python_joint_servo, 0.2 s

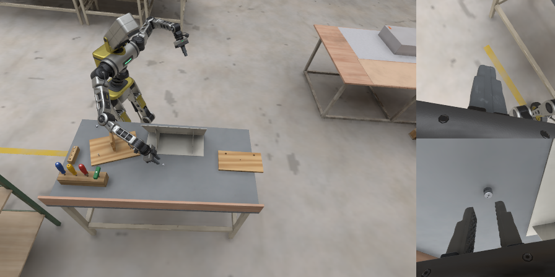R joints 45 45 -25 53 66 -68 -38, 590 -452 67, 45 20 -87, -41 91 0, 26. L joints 85 106 -67 124 -78 69 0, 367 397 310, 54 -20 -82, -34 -94 0, 0. Torso joints 421. Base. Camera 1105 -1133 1437, -17 58 -79, 91 39 10
right.servo_j([0.777, 0.779, -0.432, 0.920, 1.161, -1.184, -0.671])
right.gripper.move(0.026)
left.servo_j([1.478, 1.853, -1.171, 2.168, -1.368, 1.204, -0.008])
left.gripper.move(0.000)
torso.move(0.421)
base.move(0.000, 0.000, 0.000)

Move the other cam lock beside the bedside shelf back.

right.servo_j([0.817, 0.731, -0.451, 0.856, 1.133, -1.163, -0.679])
left.servo_j([1.479, 1.854, -1.171, 2.169, -1.367, 1.203, -0.008])
